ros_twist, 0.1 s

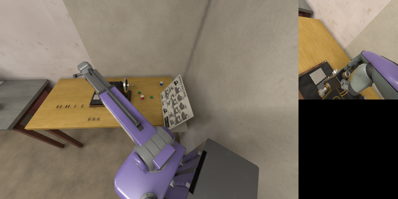R 769 -183 1049, -1 0 -100, 82 -57 -1, 25, tips 15 27 122, 24 67 123, 6 68 123, -8 30 74, -18 31 65. Base. Head -55 52. Camera 0 109 1669, 35 -50 -79, -82 -58 0

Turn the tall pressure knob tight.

twist: {linear: {x: 0.000, y: -0.004, z: 0.004}, angular: {x: 0.01, y: -0.03, z: 1.90}}
gripper: {position: 0.025}
thumb: {thumb_x: 0.000, thumb_y: 0.000, thumb_z: 0.000}
index: {index_x: 0.000, index_y: 0.000, index_z: 0.000}
middle: {middle_x: 0.000, middle_y: 0.000, middle_z: 0.000}
ring: {ring_x: 0.000, ring_y: 0.003, ring_z: 0.011}
little: {little_x: -0.001, little_y: 0.006, little_z: 0.013}
cmd_vel: {linear: {x: 0.000, y: 0.000}, angular: {z: 0.00}}
head: {pan: 0.00, tilt: 0.00}
